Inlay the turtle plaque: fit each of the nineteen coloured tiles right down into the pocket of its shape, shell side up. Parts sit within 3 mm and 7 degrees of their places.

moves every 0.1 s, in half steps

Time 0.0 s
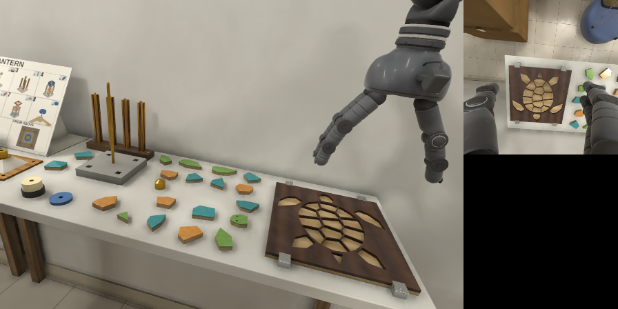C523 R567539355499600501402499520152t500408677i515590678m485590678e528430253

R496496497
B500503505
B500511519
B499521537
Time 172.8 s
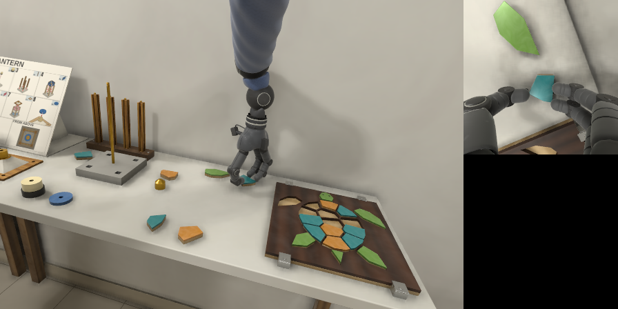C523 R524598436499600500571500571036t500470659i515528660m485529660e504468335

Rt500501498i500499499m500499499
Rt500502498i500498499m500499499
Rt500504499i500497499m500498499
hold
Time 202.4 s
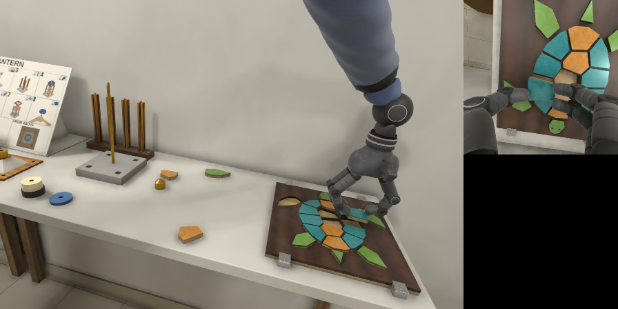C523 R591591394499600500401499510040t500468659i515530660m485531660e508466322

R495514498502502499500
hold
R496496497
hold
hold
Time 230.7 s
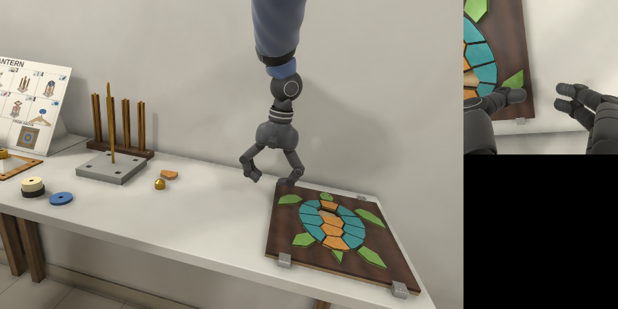C523 R535587417500600500404500529048t500464658i515535660m485534660e504452320

R423496515498418501500
R426496516501418502500
R427496515501418502500
R429496515501418502500e466464539
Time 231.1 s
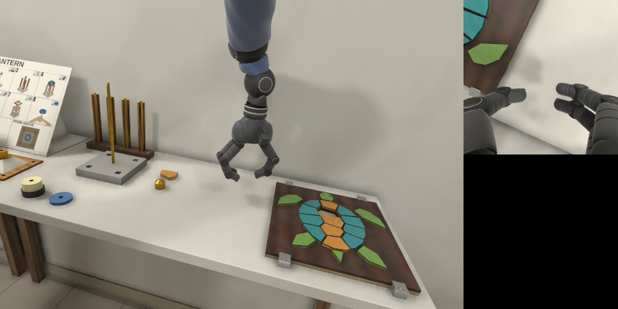C523 R521587421500600500403500475048t500464658i515535660m485534660e498443326

R429494515501416502500
R429494515501416502500
R430494516500416500500
R431496514500416500500
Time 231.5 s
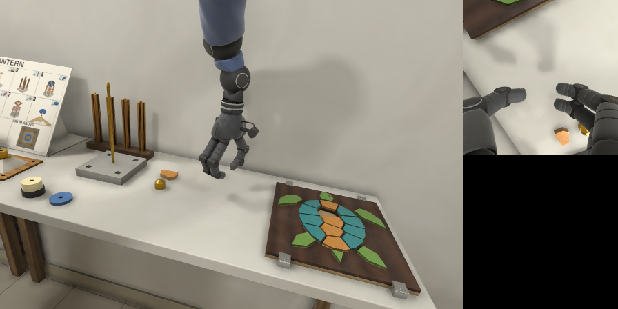C523 R504587425501600500442500418048t500464658i515535660m485534660e488433334

R430496516501418502500
R429496515501418502500
R427494515501418502500
R427496515501416502500
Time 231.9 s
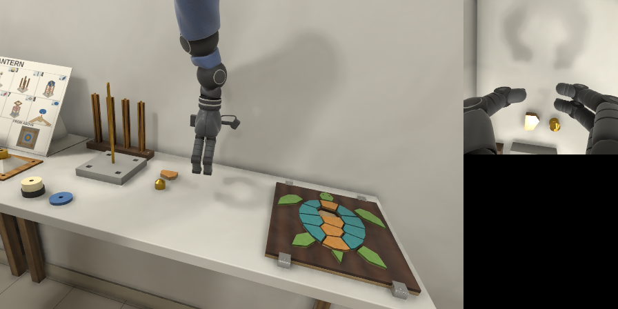C523 R489587429500600500501500400048t500464658i515535660m485534660e479426342

R426496518501416502500e473494536
R424498517500418500500e492510524
R422500518501422502500e507524519
R419502517499426503500e506526522
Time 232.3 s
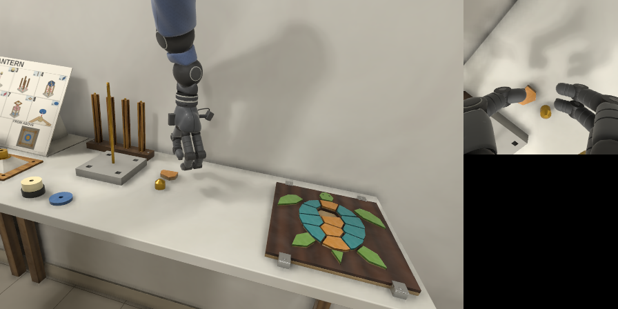C523 R473587433500600500557500418048t500464658i515535660m485534660e474424348

R429508515498436501500e501526529
R442514513500448500500e504530527
R461518508501464502500e506530522
R479518503501478502500e504522518
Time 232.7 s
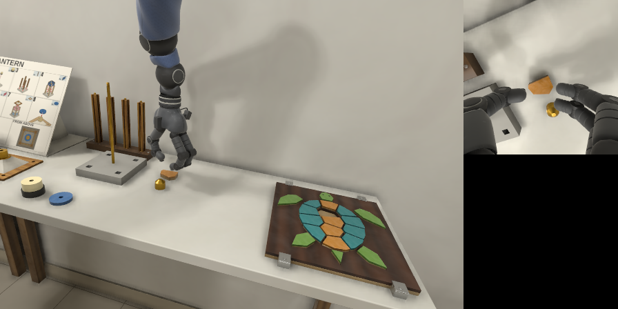C523 R462591436500600500582500442048t500464658i515535660m485534660e474429352

R491510500501488502500
hold
hold
hold
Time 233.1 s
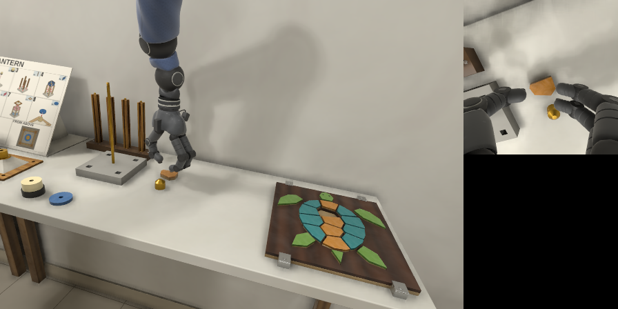C523 R462592436499600500584501445048t500464658i515535660m485534660e474429353

R499506498
R501516497502502499500
R501522497
R498520496
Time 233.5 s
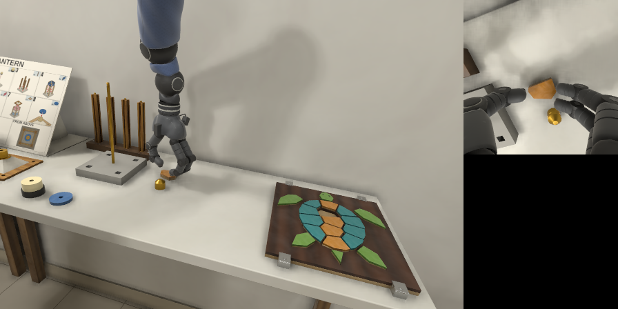C523 R462596436499600501583501445048t500464658i515535660m485534660e475431355

R498514496
R498508496
hold
hold
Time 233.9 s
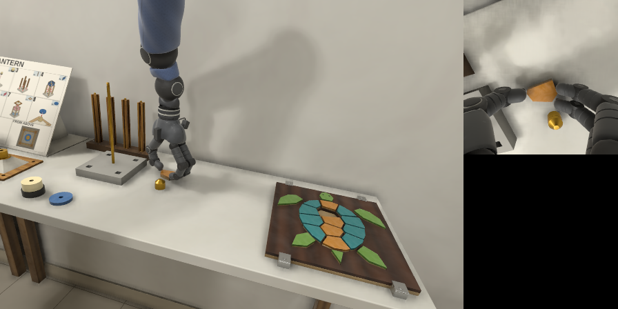C523 R462598436499600501583501445048t500464658i515535660m485534660e475433356

R497496499
hold
Rt500504500i500496500m500496500
Ri500495500m500495500
Ri500495500m500495500
Ri500499500m500500499
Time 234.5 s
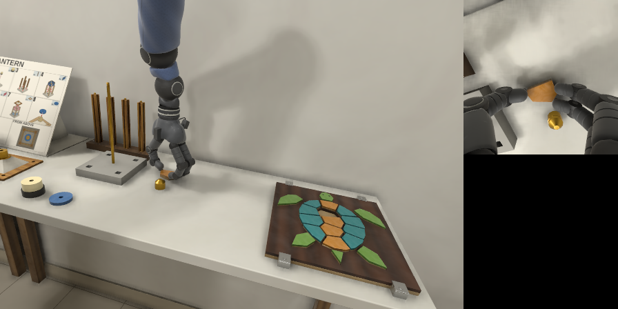C523 R462598436499600501583501445043t500467659i515533661m485532660e475433356

Rt500504499i500498499m500499499
Rt500505499m500498499
Rt500505498
Ri500497498
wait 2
R499484498
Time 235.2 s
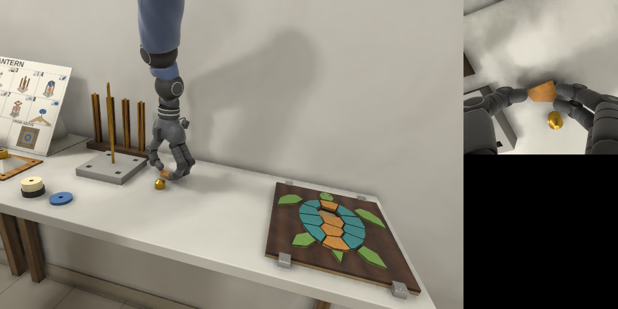C523 R462598436499600501583501444043t500467659i515533660m485532660e475433356

R501468497500502500500
R514452493500516500500
R531448487500530500500
R561456479500544500500
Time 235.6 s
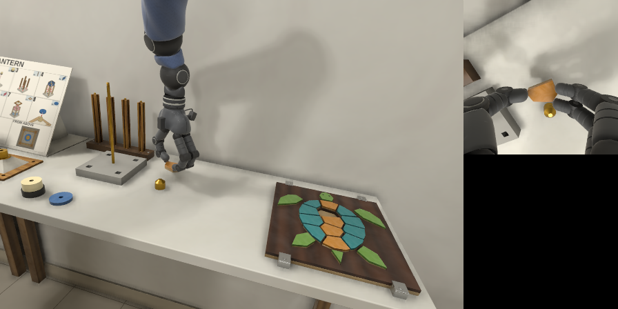C523 R467589434499600501574501432043t500467659i515533660m485533660e477430349

R584470472499556498500
R598486468499566498500
R599494470499570498500
R598498468500572500500
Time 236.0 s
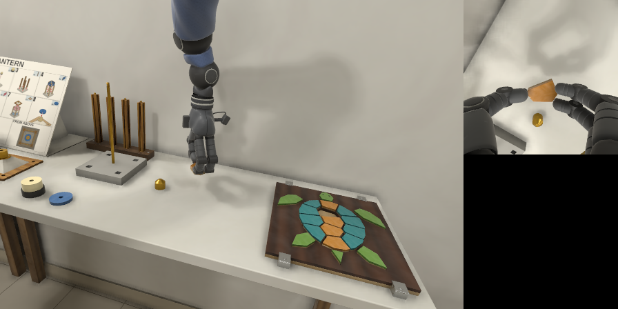C523 R488587428499600501533501406043t500467659i515533660m485533660e488434337

R596496469499574498500
R592496470499576498500
R590496470499576498500
R590496470499576498500
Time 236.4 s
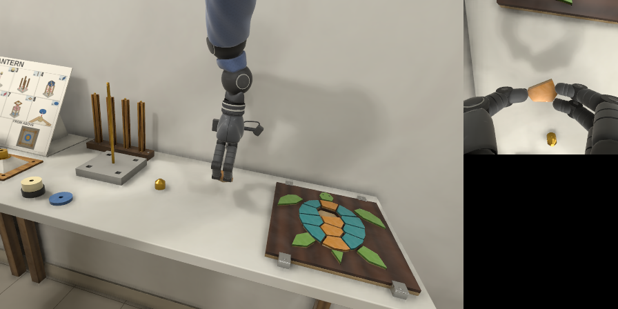C523 R508587421499600501477500403043t500467659i515533660m485533660e497442326

R590496470499576498500
R589496472499576498500
R591496471499576498500
R591496471499576498500
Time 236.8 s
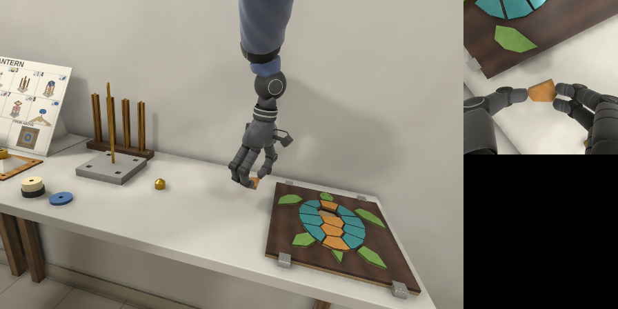C523 R528587416499600501428499431043t500467659i515533660m485533660e504451318

R590496470498574496500
R592496469498574496500
R594496470501574497500
R596494469501574497500
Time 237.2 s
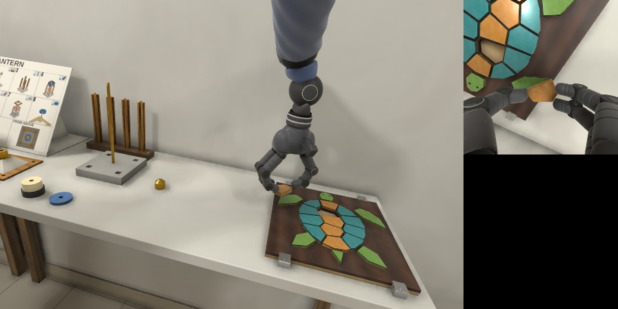C523 R549587409499600501402499480043t500467659i515533660m485533660e509460312

R597496466499572498500
R598498468499568498500
R594500470499562498500
R582504471499550498500
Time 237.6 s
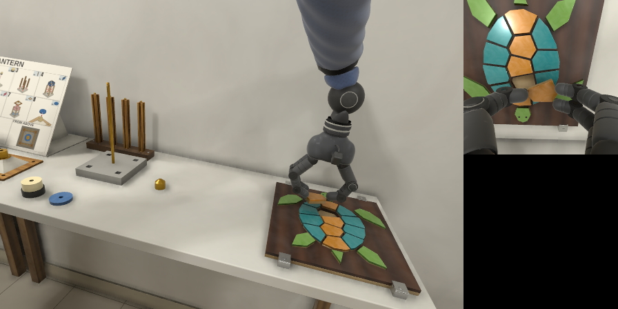C523 R570588403498600500404498529043t500467659i515533660m485533660e511468313

R565510477501538497500
R539516483501524497500
R515520490501512497500
R502512495
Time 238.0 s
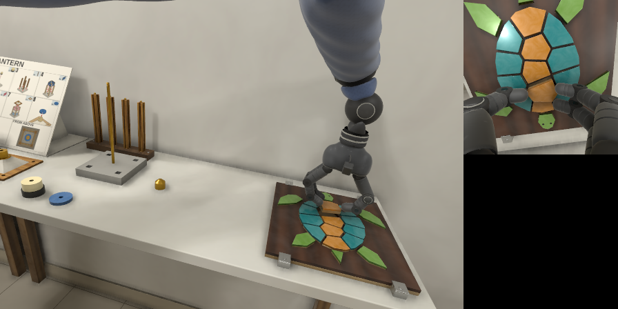C523 R578592400499600501410499544043t500467659i515533660m485533660e512473315

hold
R495494498499500498500
hold
hold
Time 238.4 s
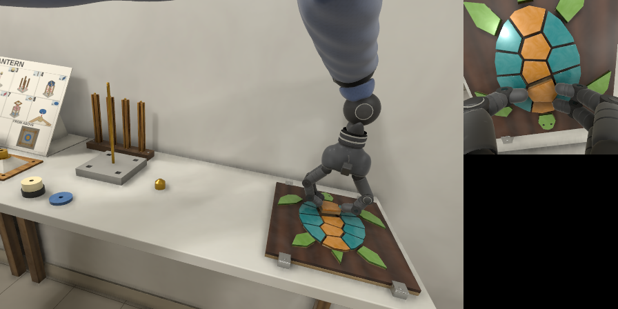C523 R578592401500600500410500544043t500467659i515533660m485533660e512473316

R498498496496494500500
R496502497493488499500
R496506500493490499500
R496508497497496499500
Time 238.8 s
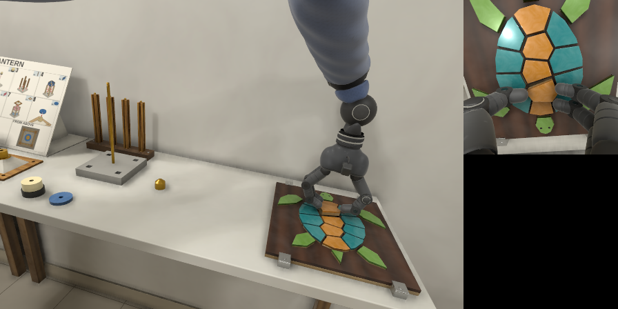C523 R578594401500600496408501538043t500467659i515533660m485533660e510472321

R497506495
R496504493
R496500495
hold
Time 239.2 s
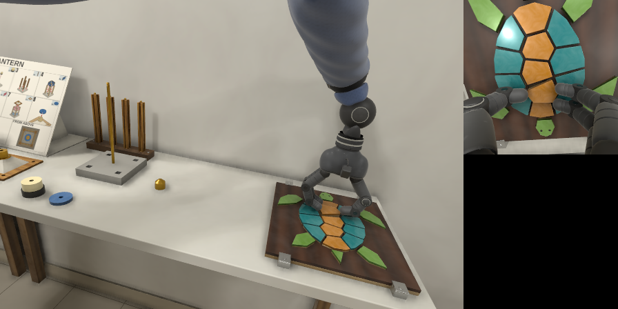C523 R578595401500600496408502538043t500467659i515533660m485533660e510472321

hold
hold
R498494496
R498490496
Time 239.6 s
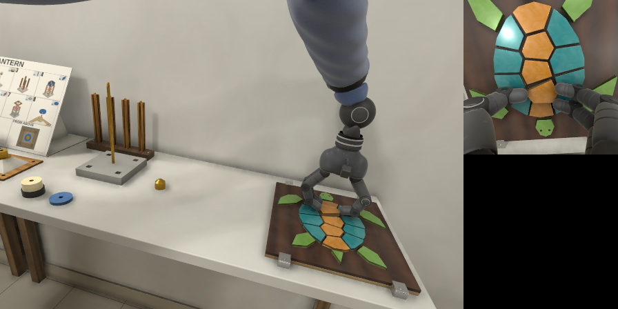C523 R578595401500600496408502538043t500467659i515533660m485532660e510472321

R497486495
R496484495
hold
hold
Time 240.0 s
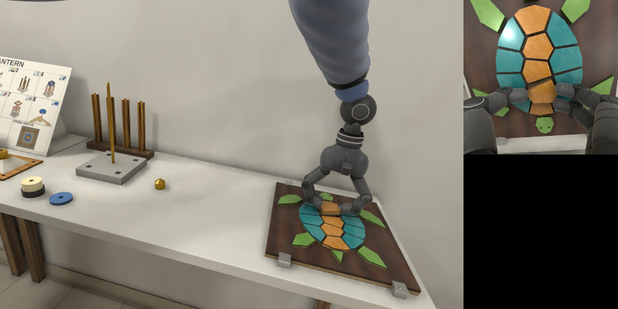C523 R578593401500600496408502538043t500467659i515533660m485532660e510472321

Ri500497500
hold
hold
hold
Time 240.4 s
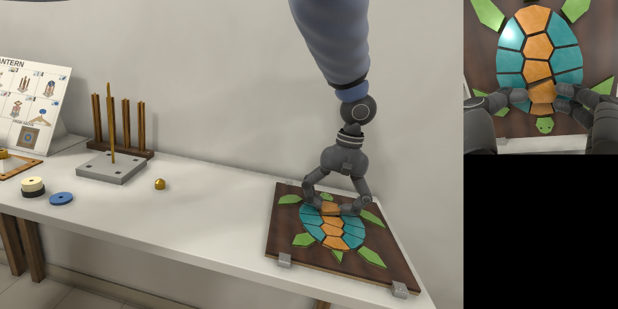C523 R578594401500600496408502538043t500467659i515533660m485533660e510472321

R497494495
R496494493
hold
hold
hold
